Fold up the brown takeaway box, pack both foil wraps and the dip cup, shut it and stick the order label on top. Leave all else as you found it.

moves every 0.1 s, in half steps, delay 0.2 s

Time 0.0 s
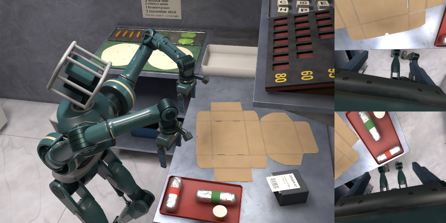C538 R486740490500600500453500412110e414699473 L505752583501600499453500412110e467702648

hold
R500496500 L500496500
R500488500e500488500 L500488500e500488500
R500476500e500474500 L500476500e500474500
R500464500e500464500 L500464500e500464500
R500454500e501460502 L500456500e500460500
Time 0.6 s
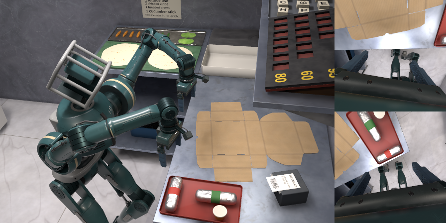C538 R486737490500600500453500411110e414697474 L505749583501600499453500412110e466699648

R500450500e501458504 L500450500e499456498
R500454500e501458502 L500454500e499458498
R500460500e500460500 L500460500e500460500
R500462500e500460500 L500462500e500460500
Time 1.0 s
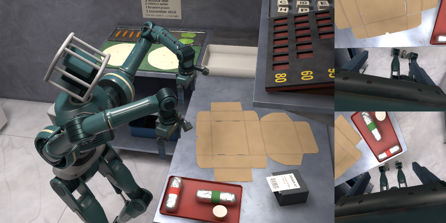C538 R486726490500600500454500411110e414688474 L505737583501600499453500412110e466690648

R500460500e500460500 L500460500e500460500
R500458500e500460500 L500458500e500460500
R500462500e499460498 L500462500e500460500
R500460500e500460500 L500460500e500458500
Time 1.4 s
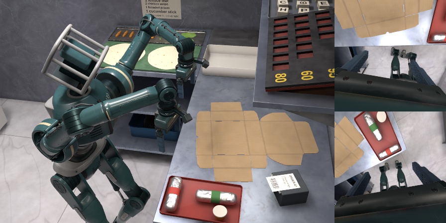C538 R486718490500600500453500411110e414679474 L505729583501600499453500412110e466681648

R500458500e500460500 L500458500e500460500
R500460500e500460500 L500460500e500460500
R500462500e500460500 L500462500e500460500
R500462500e500460500 L500462500e500460500
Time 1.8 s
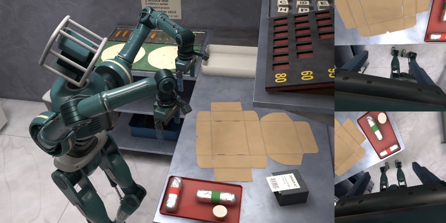C538 R486708490500600500453500411110e414670474 L505720583501600499453500412110e466672647

R500462500e500460500 L500462500e500460500
R500462500e499460498 L500462500e501462502
R500468500e499460496 L500468500e502462501
R500478500e499468496 L500480500e502470501
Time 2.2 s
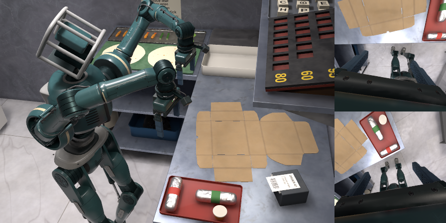C538 R486700490500600500453500411110e414661474 L505712583501600499453500412110e466663648

L500492500
hold
hold
hold
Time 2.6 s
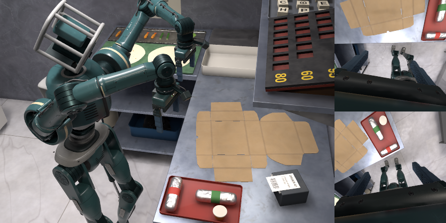C538 R486698490500600500453500412110e414657473 L505710583501600499453500412110e467659648

hold
hold
B504503505
B511509515
B518516527
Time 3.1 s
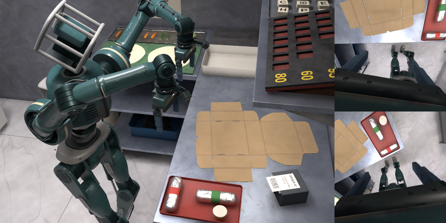C538 R487697491500600500454501411110e415657474 L505709584501600500454500411110e467659648

B525523537
B531528545
B536532552
B538535556
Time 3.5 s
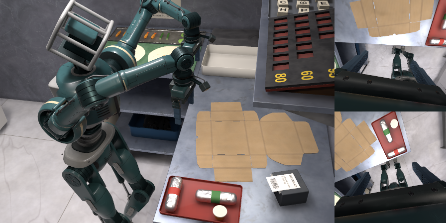C538 R507698506500600500464500407110e438657481 L516709600501600500463500407110e471659660

B539536558
B538535557
B536533554
B533530548
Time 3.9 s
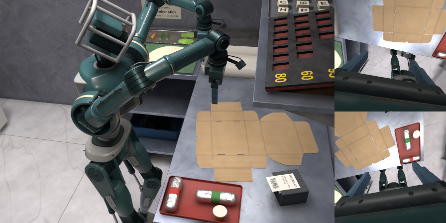C538 R538698535500600500480500402110e474657498 L530710629501600499480500402110e475659680

B528525541
B521519532
B514512521
B506505509
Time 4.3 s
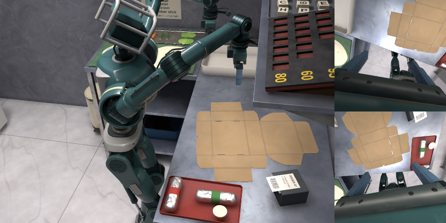C538 R558698561499600500494500400110e498657515 L538710653501600499494499400110e476659695

hold
hold
hold
hold
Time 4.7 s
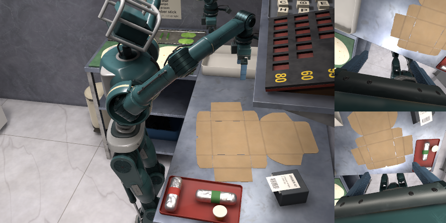C538 R558697562500600500495500400110e500657517 L537709654501600500494500400110e475659697

hold
L501500502
L498502509500496500500
L499504523499492498500
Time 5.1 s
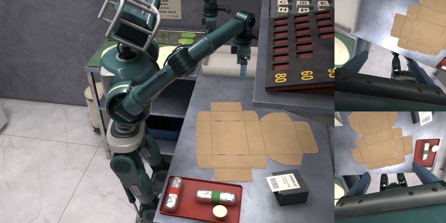C538 R559698562500600500495500400110e500657517 L537709654501600500495500400110e475659697

L499508538501490498500
L496512549501486498500e477512520
L494518558501480498500e471516523
L490522566499478498500e469524530
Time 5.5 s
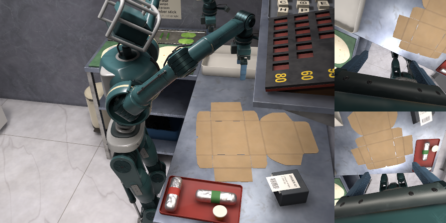C538 R559698562500600500495500400110e500657517 L537712663503600500505500400110e472662701

L488530572500476500500e466532533
L485540575500476500500e465540536
L480552573498476501500e463548538
L476562568497476503500e465554538
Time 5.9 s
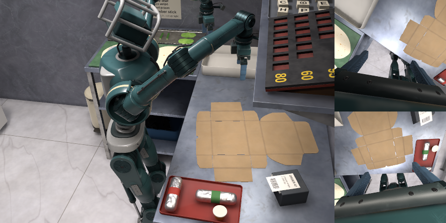C538 R559698562500600500495500400110e500657517 L534719679503600500523499403110e464669708

L474572560495476504500e469564536
L476580545495478506500e475570535
L478588530493484506500e484576530
L479596515494488508500e491582526
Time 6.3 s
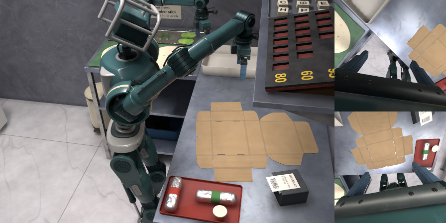C538 R559697562500600500495500400110e500657517 L529736691501600496539496408110e458683716

L484598494494492508500e501580518
L489598476494496508500e512582513
L492594461496502507500e524584510
L498588446496508507500e532584503
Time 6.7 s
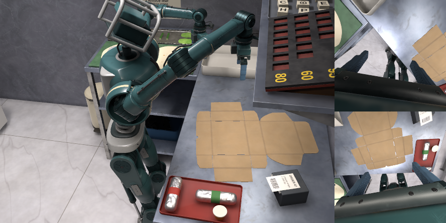C538 R559698562500600500495500400110e500657517 L526758689495599490544493410110e458701721

L503580432497512505500e543578496
L505572425499514502500e548570488
L507558421502516499500e552556484
L507550419502520499500e555546481
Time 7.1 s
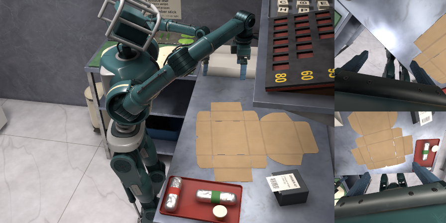C538 R559698562500600500495500400110e501657517 L527775674491599490536494407110e466718720

L507540421503522497500e558538476
L507534425505522494500e555530475
L504526430507520494500e555522473
L504520438507520494500e552518472
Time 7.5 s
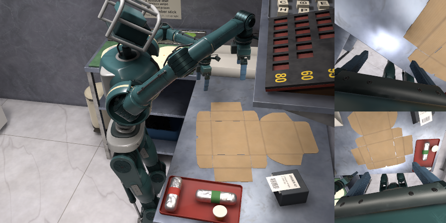C538 R559698562500600500495500400110e500657517 L528784657492600495520496402110e479727715

L505516446506520492500e546510474
L503512453506516492500e539504478
L501506462505514494500e534502480
L502504470505512494500e528498483
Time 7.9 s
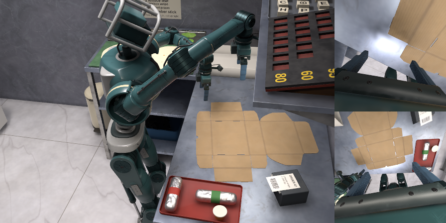C538 R559698562500600500495500400110e500657517 L529787646497600500508501400110e490730709

L502504479503510495500e521500485
L502502485501506498500e512500492
L500502494
hold
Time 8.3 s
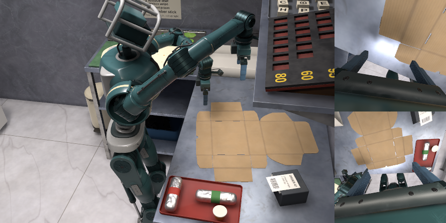C538 R559698562500600500495500400110e500657517 L530787641500600503500503400110e495730706

L500500500500500500500
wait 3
R485540498502500499460 L499524502499500498460
R470580497504500499460 L499544502501502498460
R463596496504500501460e491510448 L498534501502502499460
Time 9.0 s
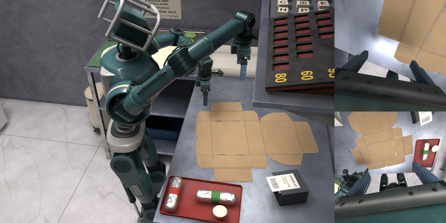C538 R559698562500600500495500400110e500657514 L530788641500600503500503400108e495731706

R463594496504500501460e494512458 L500510500500500500460
R464594498504500501460e497516461 L501502502500500500460
R464594498504500501460e500518466 L500500500500500500460
R465594496504500499460e504520472 L499500498500500500460
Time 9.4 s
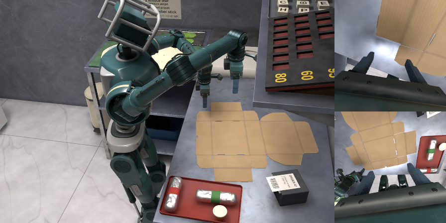C538 R550722561500600504495504400072e499660504 L530794642501600504500504400068e494732706

R465594496504500499460e505520475 L500500500500500500460
R464592498504500501460e509522481 L500500500500500500460
R464592498504500501460e511522486 L500500500500500500460
R463594496504500501464e517534480 L500500500
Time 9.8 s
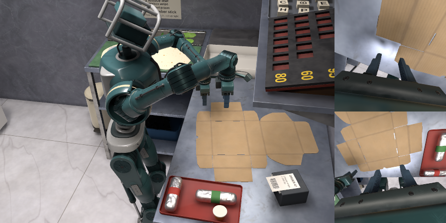C538 R542743560500600507494507400036e500665499 L530794641501600504500504400032e494732705

R463594496504500501500e522550475
R466594498504500499500e525562474
R466592498504500499500e525568474
R464592498506500500500e522568477
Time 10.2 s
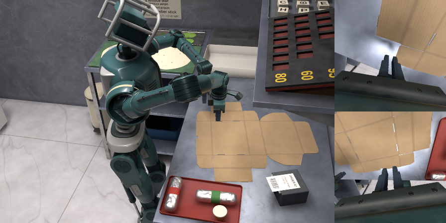C538 R535761560500600509494509401005e505675494 L530794641501600504499504400000e494733706

R463594496e520576477
R463594496504500499500e516582478
R468586497504500499500e512578484
R481552499
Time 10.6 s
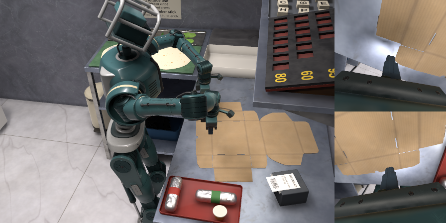C538 R527782559500599512494512401000e510692490 L530794641501600504500504400000e494733706

R494516500
hold
hold
hold
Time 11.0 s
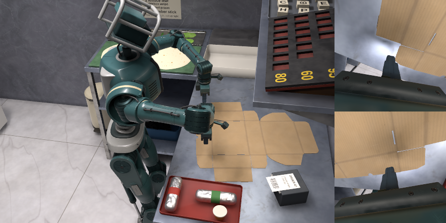C538 R524792559501599514494514401000e510697489 L530794641501600504500504400000e494733706

hold
hold
R501500498
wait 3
R502522522504500499500 L502534499
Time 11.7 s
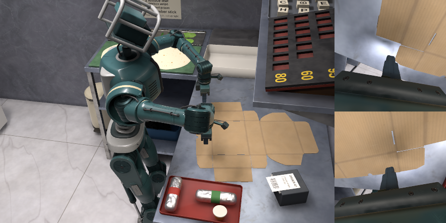C538 R524792558501599514494514401000e510697488 L530794641501600504500504400000e494733706

R504548541506500500500 L504564499
R506560540504500501500 L504560501
R504560528504500499500 L504540499
R500546515 L499528498
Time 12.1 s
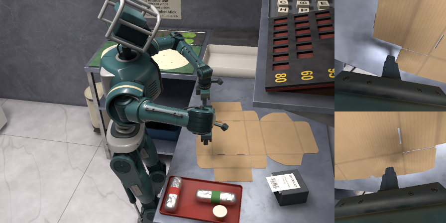C538 R525800565500599516494516402000e515704494 L530804641500600504500504400000e494737704

R499528502e502530501 L499522498e503502495
R500520500e500526494 L499518498
R502520499e496528495
hold
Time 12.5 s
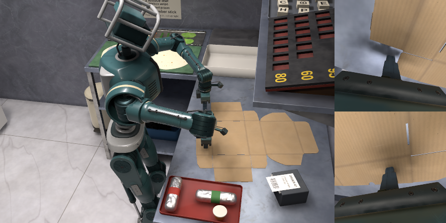C538 R525806567502598518495518402000e516710496 L531806641501600504500504400000e495737703

hold
hold
hold
L497514489
L496508478
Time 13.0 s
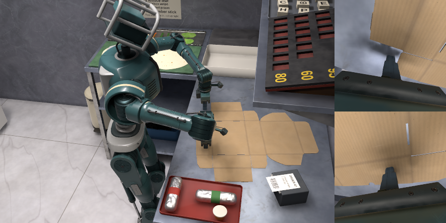C538 R525807567502598518495518402000e515712495 L531806641501600504500504400000e495736703

L495506468
L496506466497500505500
L499500475498498515500
L500494479498500528500
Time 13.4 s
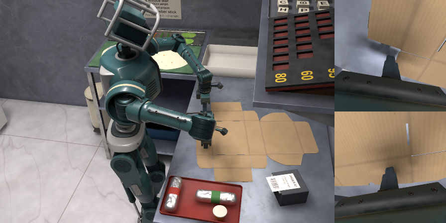C538 R525807567501598517495517402000e515711495 L530806638500600506500506400000e497738701

L500490479496506535500
L500482479491510534500
L501476477484508522500
R501520502 L500470473476504509500
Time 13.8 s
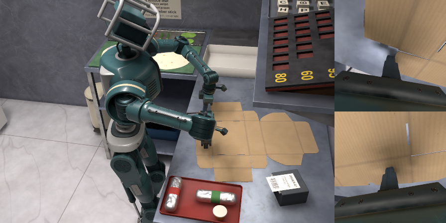C538 R525806566501599517494517402000e515711495 L530804638478597506496506400000e502738696

L499460463470502503500
L500454450465500500500
L498458430465498494500
L496468411470498484500
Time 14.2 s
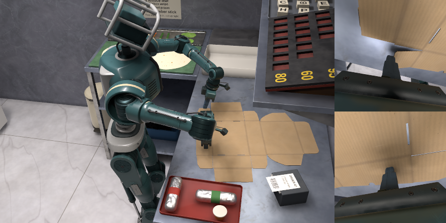C538 R525807566501599517494517402000e515711495 L530797634474596493494491401000e500736699

L496488411483496478500
L496504418491494478500
L496526424496494478500
R499514498 L497542434498494480500e519530465
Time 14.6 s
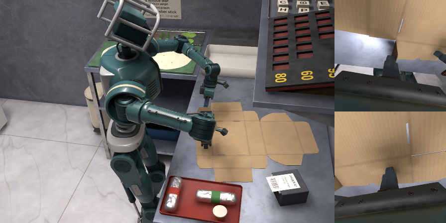C538 R525807566501599517494517402000e515711495 L529792614489596476494475403000e502740695

R499490484496500501500 L498550451502496487500
R499468463492502502500 L499550469505500496500
R496470439490502501500 L500540485510500499500
R494490416487502500500e461496439 L499528496512500498500
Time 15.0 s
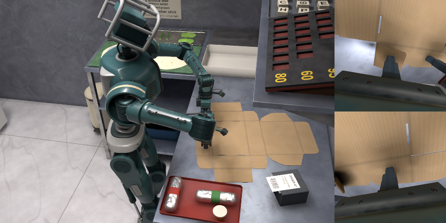C538 R525805564501599515494515401000e514709492 L528801604499597477494477403000e506746687

R493502406488504502500e453510435 Le505504488
R494506404488504502500e446516433 L498514501502500501500
R497506405486504502500e449508442
R494508410486504502500e452512450
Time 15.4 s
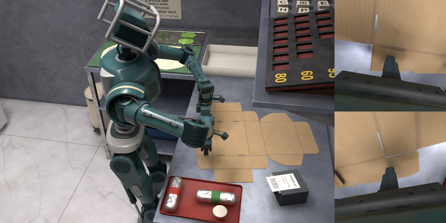C538 R524802546501600507491507401000e504709478 L528804603500598483494483402000e508747685

R497514426490504501500e457514463
R497522449492504500500e472516475
R500526473
R502524493
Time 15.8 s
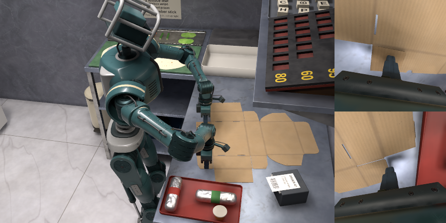C538 R522805527500600497488497401000e495712469 L528804603500598483494483402000e508747684

R502516499
hold
hold
R502510514500498500500
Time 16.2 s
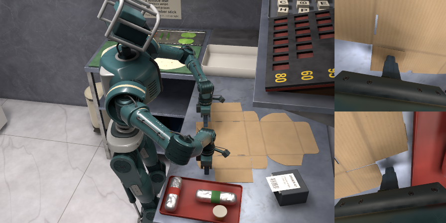C538 R522807526500600497488497401000e495713469 L528804603500598482494483402000e508747684

R504508528
R505506538
R505506536503498503500
R502500522502500514500
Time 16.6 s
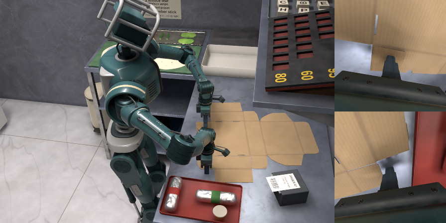C538 R523807528500600496489496401000e498714472 L528804603500599483494483402000e508747684

R503494518506500525500
R503490518508494533500
R504484520510488533500
R504476522516492520500
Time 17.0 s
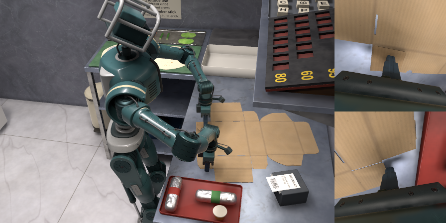C538 R523806530486599495490494401000e502714476 L528804603500599483494483402000e508747685

R504470526525498505500
R504460534531500499500
R504454547534500496500
R506456569534500488500
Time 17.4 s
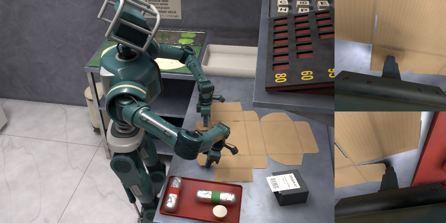C538 R523801532474596505495504400000e499713473 L529804603500599483494483402000e508747685

R506466588527502479500e500494500
R501508481493500504500 L505502503500500500510
L506502505502500499505
hold
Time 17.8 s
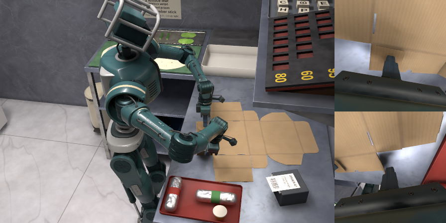C538 R523794540479596518495518402000e497712471 L528804603500599483494483402000e508747684

L500502500
hold
hold
L500506500
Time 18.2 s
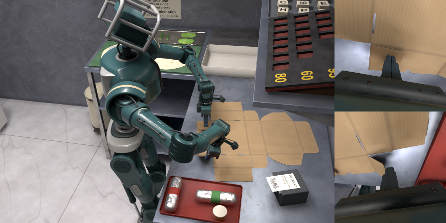C538 R523795537476596517495516401000e497712471 L529804603500599484494484401000e508747684

L500510500
hold
hold
hold
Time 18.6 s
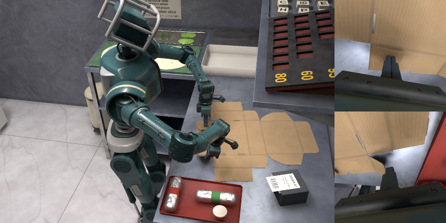C538 R523795537477596517495516401000e497712471 L529804603500599484494484401000e508747684

hold
R502502501
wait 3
R502496514515500500500
R502490529529502498500
R503486537525502494500
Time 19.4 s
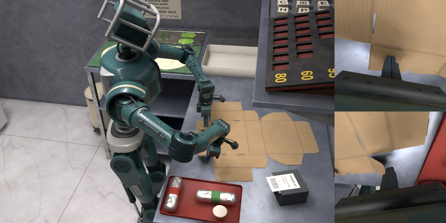C538 R524794539477594524495523403000e496712470 L529804603500599484494484401000e508747684

R502486541516502491500
R504492549503504489500
R504498555493504490500
R505504557488504487500
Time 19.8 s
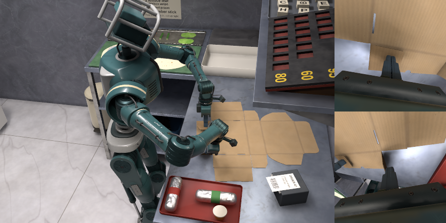C538 R524792547483593532495532405000e496714470 L529804603500599484494484401000e508747684

R505514559489506484500
R506530561494506481500
R504544561498504480500
R502550549496502487500e538520551
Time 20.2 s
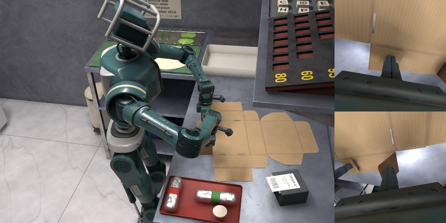C538 R525795560495597526494525403000e505714480 L529804603500599484494484401000e508747684

R502550533493502496500e531524547
R503540516490502501500e521522535
R501528504490500501500e517508528
R502518499492500500500e508506514
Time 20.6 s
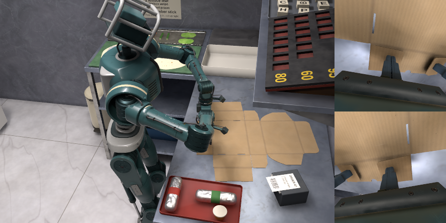C538 R525805568501598520494520402000e512719490 L529804603500599484494484401000e508747684

Re504506507
hold
hold
R502472501504500501500 L501468498492500502500
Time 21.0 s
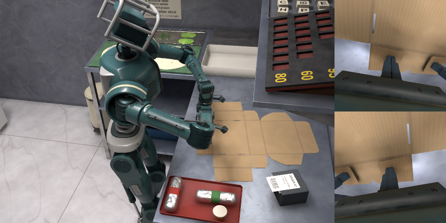C538 R525805568501599517494517402000e513718492 L529804603501599484494484401000e508747684

R507430504511500501500 L505428494489500503500
R528416504510500499500 L523416493492500502500
R552434499506500498500 L543434496
R580468495 L572464503504500501500
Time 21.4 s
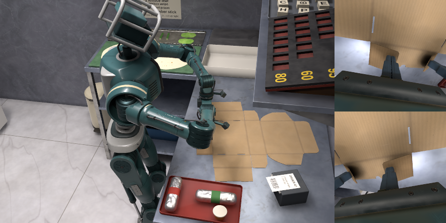C538 R529791569502597522494523403000e511713488 L532790602499598478494478403000e509743686

R600496491 L592490514512500498500
R606506491498500501500 L593506531512502498500
R606506491496500501500 L587514545512502498500e514480490
R604508492 L582518557510502499500
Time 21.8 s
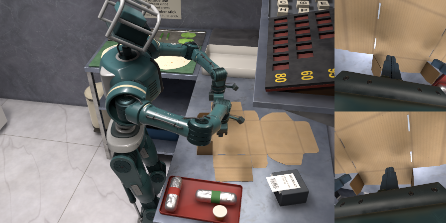C538 R551790567501597522494522403000e514713492 L551788607499599486493486401000e515739681

R606512491498500499500 L579522560510504499500
R602528490495500497500 L579522560510504497500
R596542494493500498500 L579520560510502497500
R580560495 L577522562511502497500
